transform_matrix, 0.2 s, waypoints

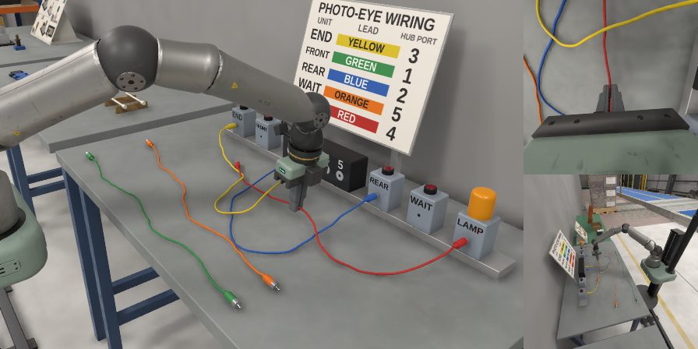R 614 -262 41, 0 15 -99, 100 3 0, 3. Base. Camera -7 -968 573, 54 72 -44, 80 -60 0
matrix: -0.034 0.999 -0.003 0.614 0.988 0.035 0.150 -0.262 0.150 0.002 -0.989 0.041; gripper: 0.003
base: 0.000 0.000 0.000

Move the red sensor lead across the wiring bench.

matrix: 0.000 1.000 0.001 0.610 0.991 0.000 0.135 -0.293 0.135 0.001 -0.991 0.048; gripper: 0.000
